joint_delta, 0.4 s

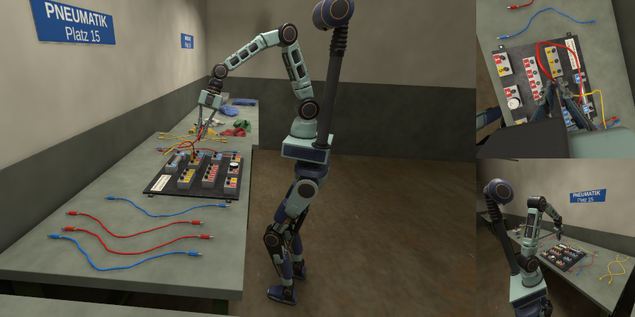R joints -24 19 19 105 8 37 -75, 421 392 1099, 14 36 -92, 92 30 26, 11. Torso joints 417. Base. Camera -160 1370 1445, 35 -86 -38, -92 -39 4

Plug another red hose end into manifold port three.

R518531547560620439537489 B500500500
